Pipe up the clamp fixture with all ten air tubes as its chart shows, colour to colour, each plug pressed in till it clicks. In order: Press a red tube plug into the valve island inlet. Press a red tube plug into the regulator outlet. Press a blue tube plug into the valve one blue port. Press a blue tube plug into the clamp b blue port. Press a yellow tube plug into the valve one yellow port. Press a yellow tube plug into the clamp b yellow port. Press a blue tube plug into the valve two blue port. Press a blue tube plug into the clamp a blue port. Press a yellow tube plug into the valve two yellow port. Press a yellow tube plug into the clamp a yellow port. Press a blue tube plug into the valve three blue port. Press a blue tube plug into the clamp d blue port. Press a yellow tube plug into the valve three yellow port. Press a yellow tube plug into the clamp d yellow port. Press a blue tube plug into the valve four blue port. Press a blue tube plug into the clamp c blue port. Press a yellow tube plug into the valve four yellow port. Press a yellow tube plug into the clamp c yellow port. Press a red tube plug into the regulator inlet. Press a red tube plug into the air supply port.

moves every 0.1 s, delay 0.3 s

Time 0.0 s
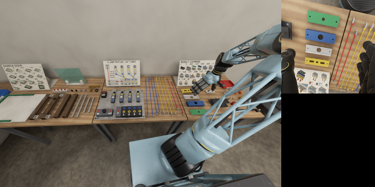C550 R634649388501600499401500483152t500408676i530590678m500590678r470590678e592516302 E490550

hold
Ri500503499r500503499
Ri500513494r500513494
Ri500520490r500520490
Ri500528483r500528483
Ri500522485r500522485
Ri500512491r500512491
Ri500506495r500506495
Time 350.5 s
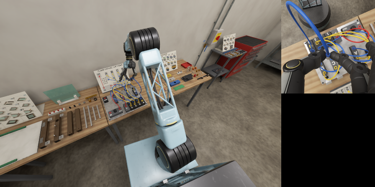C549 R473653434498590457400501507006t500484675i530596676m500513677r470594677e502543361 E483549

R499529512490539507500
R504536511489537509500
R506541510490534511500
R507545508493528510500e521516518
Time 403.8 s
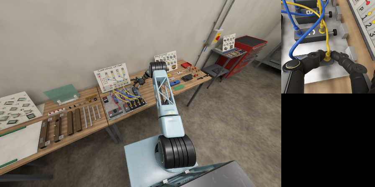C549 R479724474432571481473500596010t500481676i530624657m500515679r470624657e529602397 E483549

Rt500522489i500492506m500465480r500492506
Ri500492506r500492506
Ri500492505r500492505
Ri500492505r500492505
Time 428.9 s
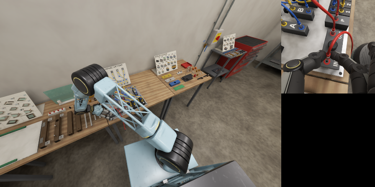C549 R416713385555572542560501420006t500484675i530600675m500514677r470606672e443571334 E483549

hold
hold
hold
hold
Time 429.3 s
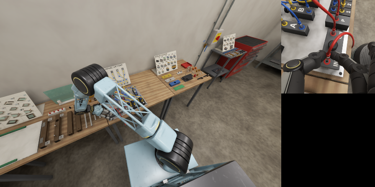C549 R416713385555572543561501421006t500484675i530600675m500514677r470606672e443571334 E483549

hold
hold
hold
hold
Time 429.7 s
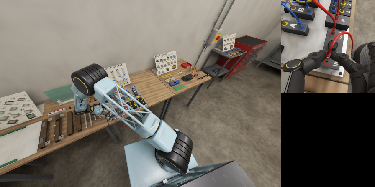C549 R416713385555572543561501421006t500484675i530600675m500514677r470606672e443570334 E483549

hold
hold
hold
hold
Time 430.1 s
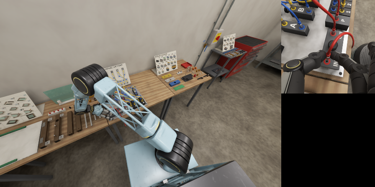C549 R416713385555572543561501421006t500484675i530600675m500514677r470606672e443570334 E483549

hold
hold
hold
hold
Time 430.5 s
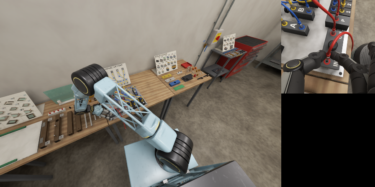C549 R416713385555572543561501421006t500484675i530600675m500514677r470606672e443570334 E483549

hold
hold
hold
hold
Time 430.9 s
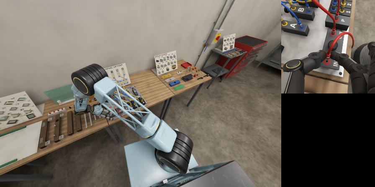C549 R416713385555572543561501421006t500484675i530600675m500514677r470606672e443570334 E483549

hold
hold
hold
R500503500500500499500
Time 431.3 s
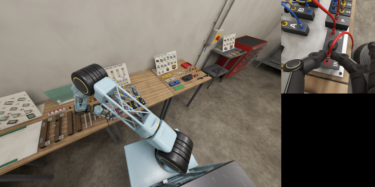C549 R416713385555572543561501421006t500484675i530600675m500514677r470606672e443570334 E483549

R499507499
R497512499500500498500
R496514499500500498500
R497514499t500521490m500465480
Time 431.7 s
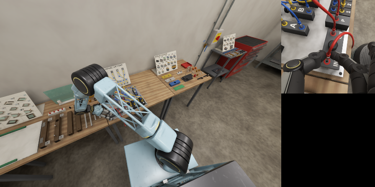C549 R416713385555572543561501421006t500484675i530600675m500514677r470606672e443571334 E483549

R499512499500500499500
R499509500
R500509500
R500509500
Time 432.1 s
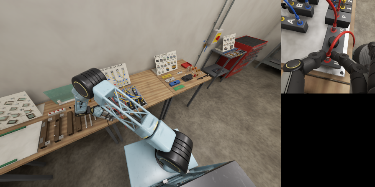C549 R415719384557570542561499421006t500484675i530600675m500514677r470606672e440577334 E483549

R501509500
R501509500
R501508500
hold
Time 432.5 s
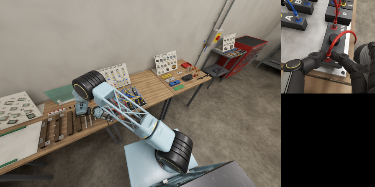C549 R415723384558570543561498420006t500484675i530600675m500514677r470606672e438580335 E483549

R501506500
hold
hold
hold
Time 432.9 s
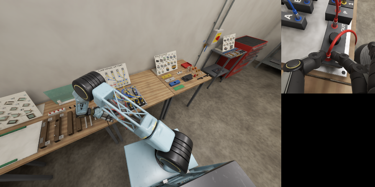C549 R414724384557570543561499421006t500484674i530600675m500514677r470606672e438581335 E483549

hold
hold
hold
hold
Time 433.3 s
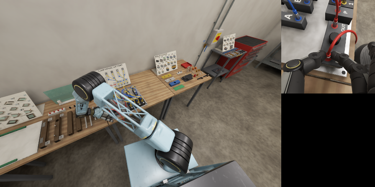C549 R414724384557570543561499421006t500484674i530600675m500514677r470606672e438581335 E483549

hold
hold
hold
hold
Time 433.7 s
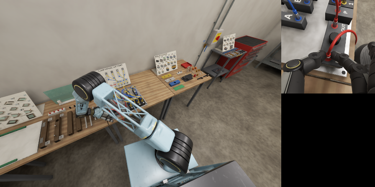C549 R414724384557570543561499421006t500484674i530600675m500514677r470606672e438581335 E483549

hold
hold
hold
hold
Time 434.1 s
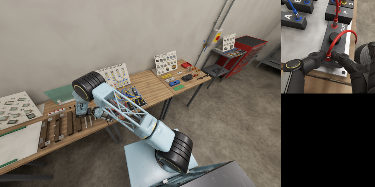C549 R414724384557570543561499421006t500484674i530600675m500514677r470606672e438581335 E483549

hold
hold
hold
hold
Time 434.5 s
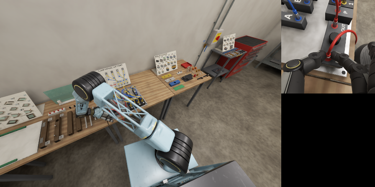C549 R414724384557570543561499421006t500484674i530600675m500514677r470606672e438581335 E483549

hold
hold
hold
R501503500t500516493m500473487r500501499
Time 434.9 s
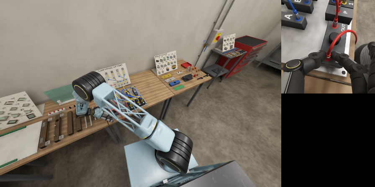C549 R414724384557570543561499421006t500484674i530600675m500514677r470606672e438581335 E483549

R501501500t500506498m500490497r500501500
Rt500499500m500499500
Rm500501500r500501499
hold
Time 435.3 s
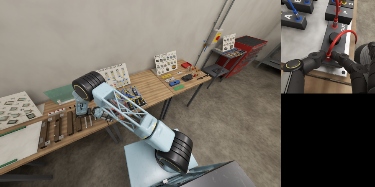C549 R415724384557570543561499421006t500484674i530600675m500514677r470605672e438581335 E483549

Rt500500499m500500499r500499501
Rt500498499m500502499r500498502
Rt500496499m500504499r500499501
Rt500496500r500501500
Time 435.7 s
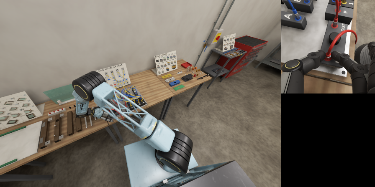C549 R415724384557570543561498421011t500482675i530600675m500516678r470606672e438581335 E483549

R500499500i500503498m500503500r500504498
R497496498t500499501i500513491m500502501r500509494
R494492495t500499501i500515491r500512492
R489485490500501500500t500499501i500516489m500501501
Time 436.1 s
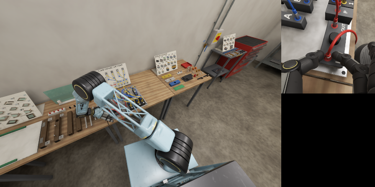C549 R415724384557570543561498421017t500479674i530600675m500519677r470606672e438581335 E483549

R486477485500502500500t500499501i500513490r500507494
R484468476500505499500t500499501i500505496r500505496
R486463467501509498500i500509492r500505496
R491459459502514498500i500505496
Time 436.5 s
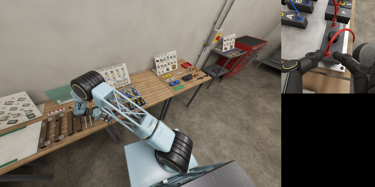C549 R411720381558570542560499420021t500477675i530616664m500521678r470616665e438579333 E483549

R498457454502519497500t500499500i500505496m500501500r500505496
R504456451502522496500r500505496
R507457450501524495500
R512460455501526495500i500502498
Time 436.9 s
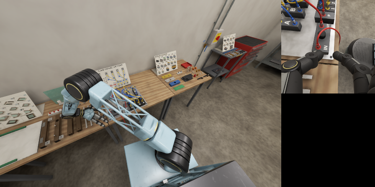C549 R407704366564568534547500412021t500476676i530622659m500521678r470620661e438572327 E483549

R519464463500528495500
R528472476500530495500
R535479487499532495500
R544487499498535495500
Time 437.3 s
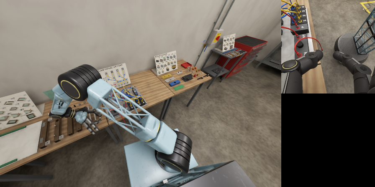C549 R411686346575565512515501401023t500476676i530623659m500522678r470624657e441564322 E483549

R551491509498536495500i500503497e532485531
R556494514498537496500e536484532
R556495514497537497500
R557496514497537497500
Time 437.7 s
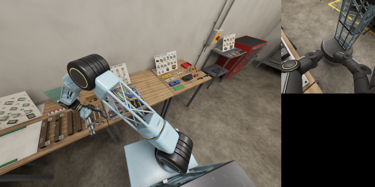C549 R426678341576560476469500405023t500476676i530623659m500522678r470625657e450556329 E483549

R557497514497536497500
R553502512498536498500
R548508510498536499500e544490526
R542516509499537500500e541494525
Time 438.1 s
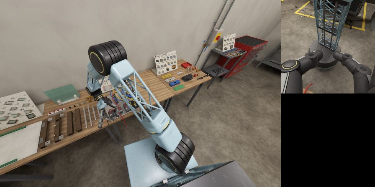C549 R449676345556556439426500433023t500476676i530622659m500522678r470625657e466549342 E483549

R536523508500537500500
R531529506502536500500
R528533504503535500500
R526534502503535500500
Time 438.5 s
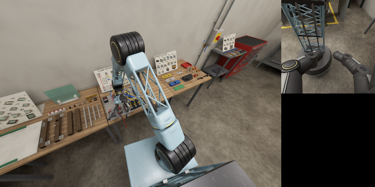C549 R467681348518554418402500479023t500476676i530622659m500522678r470625657e485545353 E483549

R526535502503536500500e540508523
R526535502503536499500e541509522
R526535501503536498500e545512523
R525535500503536498500e550514524
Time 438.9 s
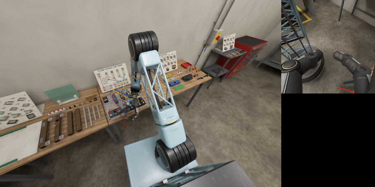C549 R477695349476556421404500529023t500475676i530622659m500522678r470625657e501547364 E483549

R524536500503535498500e554519525
R519540500503533498500e553528527
R512544500503531497500e550537527
R505549502503527496500e542546527
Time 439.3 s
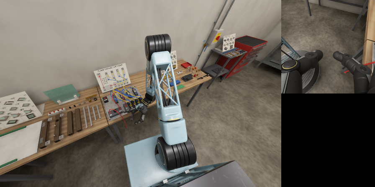C549 R486709350442560445432501573023t500475676i530622659m500522678r470625657e519552374 E483549

R499552503502523496500e533553527
R494555504502520495500e521558526
R490556505502518495500e509562523
R487557506502516495500
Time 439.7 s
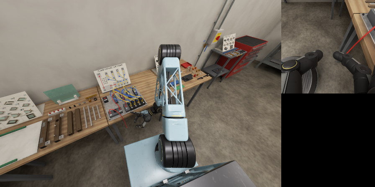C549 R489729351427563474467501595023t500475676i530622659m500522678r470625657e539568385 E483549

R485557509502515496500
R481554512501513496500
R479549515501510497500
R477543519501506498500
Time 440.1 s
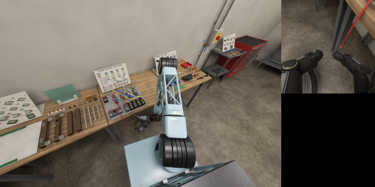C549 R485752354427568493492501600023t500475676i530622659m500522678r470625657e544593395 E483549

R476536520e482531503
R477530519501501499500e485523502
R480524517
R485518513
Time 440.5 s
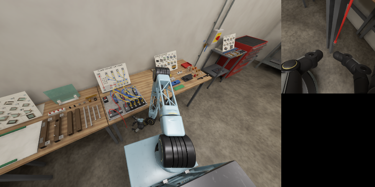C549 R477772361429570502504501600023t500475676i530622660m500522678r470625657e538614399 E483549

R490512509
R495507505
hold
hold
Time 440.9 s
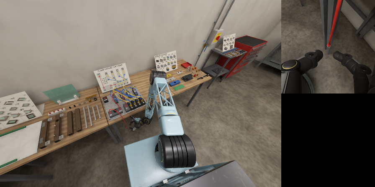C549 R469782368429571503504500600023t500475676i530622659m500522678r470625657e533623400 E483549

hold
R498501501500497500500
R495503502499492499500
R492506505499486499500
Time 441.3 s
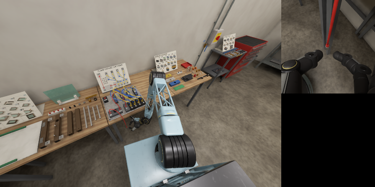C549 R468783369429571503504500600023t500475676i530622659m500522678r470625657e531625400 E483549

R489508506499481498500
R488509506498480498500
R488510505499482498500
R489511502499487498500
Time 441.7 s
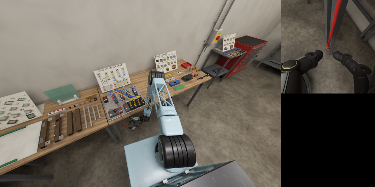C549 R466784370430571495493501600023t500475676i530622659m500522678r470625657e529624400 E483549

R490511499499493499500
R490510498500497499500
R491509497
R493507497
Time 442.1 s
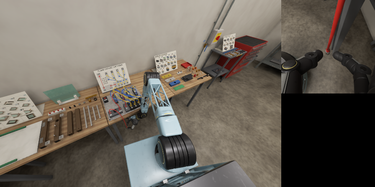C549 R461789371436573475467503595023t500475676i530622659m500522678r470625657e520625399 E483549

R496505498
R498502500
hold
hold
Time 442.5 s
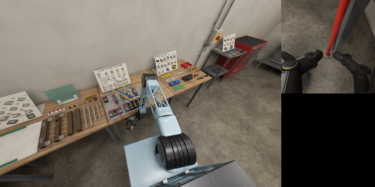C549 R458793370437573474466504594023t500475676i530622659m500522678r470625657e516628398 E483549

hold
Rt500504500i500503497m500497500
Rt500505500m500495500
Rt500505500
Rt500505500i500503497m500495500
Rt500505500m500495500
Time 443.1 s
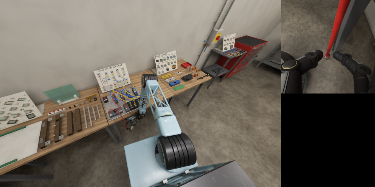C549 R457793370437573475466503594022t500476676i530622659m500522678r470625657e516629398 E483549

Rt500505500m500495500
Rt500501500m500499500
Rt500509496i500502498m500486494r500497503
Rt500517492i500498501m500473486r500493506
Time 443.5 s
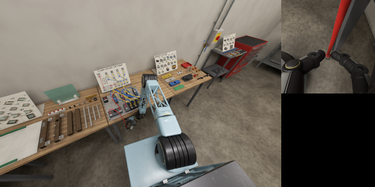C549 R457793370437573475466503594011t500482676i530621660m500516678r470625657e516629398 E483549

Rt500523488i500495504m500464480r500493506
Ri500493505m500466481r500492506
Rt500523489i500495504m500466481r500492506
Ri500497502r500492506
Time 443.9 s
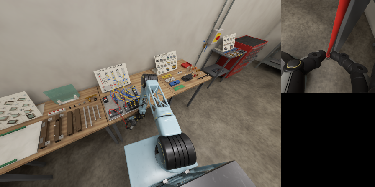C549 R457793370437573475466503594007t500484676i530619662m500514678r470622659e516629398 E483549

Rr500492505
Ri500499500r500492505
R503497498500501501500i500501499r500493504
R508493495500503502500r500492504
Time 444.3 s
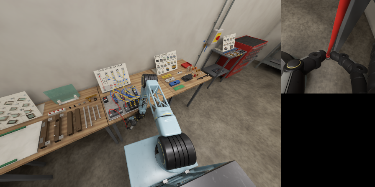C549 R457793370437573475466503594006t500485675i530608670m500513677r470612667e516629398 E483549

R518485490499506503500
R529476483499509505500r500494503
R539467476499513507500r500494503
R547459471500515509500
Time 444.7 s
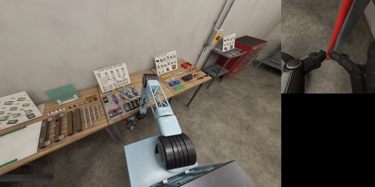C549 R459792369435573476468503595006t500485675i530603673m500513677r470603672e519628399 E483549

R546451472500513508500
R539446478500508505500
R526444488500500502500e533449491
R511445498500493499500e532440486
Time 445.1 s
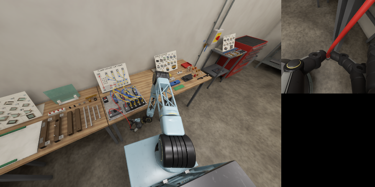C549 R474779360426566488485501599006t500485675i530603673m500513677r470596676e542623400 E483549

R503447504500489497500e534437481
R499450507500486496500e527437479
R495452509501484495500e511440478
R491455512502484495500e490440479
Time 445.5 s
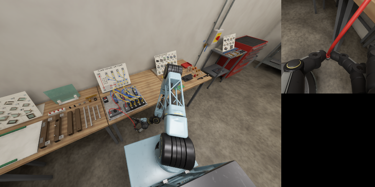C549 R485756354424564491488500599006t500485675i530603673m500513677r470595676e559604396 E483549

R488456512502484495500e470440479
R484455512502483495500e454439478
R480454513502481494500e448441474
R477454514502480494500e449447471
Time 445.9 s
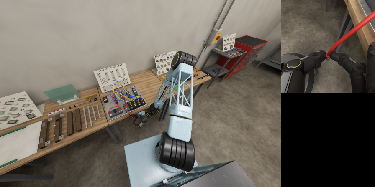C549 R484736357432570478468499595006t500485675i530603673m500513677r470595676e565578387 E483549

R471453514503479495500e453454469
R466451515504477495500e460460470
R463450515504476495500e462466470
R462451516505477496500
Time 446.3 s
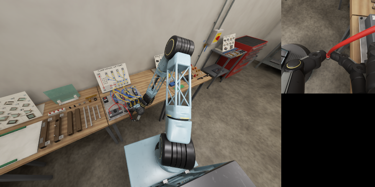C549 R477717362445576465445500584006t500485675i530603673m500513677r470595676e546554376 E483549

R461452516505476496500
R458450518506473496500
R455449522507470496500
R456452527508467497500
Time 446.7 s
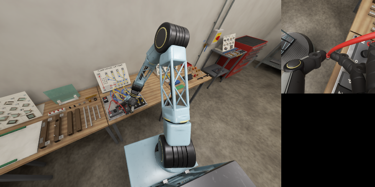C549 R463697368464582455421499562006t500485675i530603673m500513677r470595676e530539363 E483549

R458458530508465498500
R461466532508464499500
R464472533508463500500
R466479534507462501500
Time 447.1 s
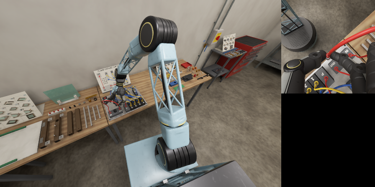C549 R449678376485587453405500530006t500485675i530603673m500513677r470595676e513533354 E483549

R468486533504462501500
R471495533501462500500
R472501532499462499500
R473506531498462498500
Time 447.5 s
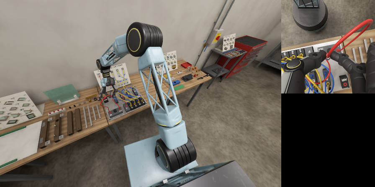C549 R432663392511592463404500471006t500485675i530603673m500513677r470595676e501539356 E483549

R475509531498462497500
R475510530499462496500
R475510529500461496500
R475511528500461495500
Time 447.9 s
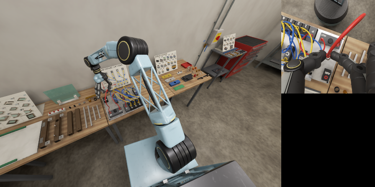C549 R421662406529592473434499425006t500485675i530603673m500513677r470595676e487554363 E483549

R475514528501462494500
R474520527502462493500
R472526526503462491500
R470533523505463490500
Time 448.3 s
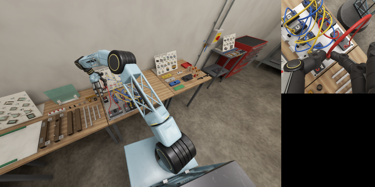C549 R413665417543589489476499403006t500485675i530603673m500513677r470595676e473569365 E483549

R469538522507464489500
R473540519508467490500
R478540515508472492500
R485540510507479495500
